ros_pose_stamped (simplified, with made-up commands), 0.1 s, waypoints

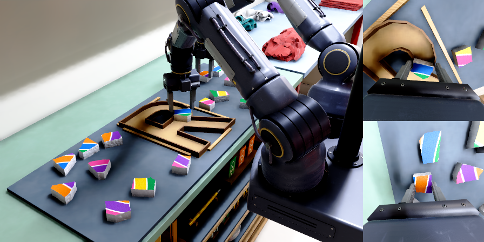R 586 -340 48, 0 0 -100, -100 -10 0, 43. L 508 -56 52, 0 0 -100, -61 -79 0, 64. Base. Camera -104 866 675, 47 -71 -52, -83 -55 -1
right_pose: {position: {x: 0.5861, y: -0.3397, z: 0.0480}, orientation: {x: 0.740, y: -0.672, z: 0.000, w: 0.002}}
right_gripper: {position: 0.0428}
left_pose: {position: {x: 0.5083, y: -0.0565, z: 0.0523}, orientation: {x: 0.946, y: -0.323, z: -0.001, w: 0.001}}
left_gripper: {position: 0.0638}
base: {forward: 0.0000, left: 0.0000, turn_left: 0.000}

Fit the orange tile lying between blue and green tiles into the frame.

right_pose: {position: {x: 0.5863, y: -0.3310, z: 0.0886}, orientation: {x: 0.742, y: -0.670, z: 0.000, w: -0.002}}
right_gripper: {position: 0.0388}
left_pose: {position: {x: 0.5095, y: -0.0503, z: 0.0788}, orientation: {x: 0.946, y: -0.323, z: 0.000, w: -0.001}}
left_gripper: {position: 0.0668}
base: {forward: 0.0003, left: 0.0006, turn_left: -0.001}
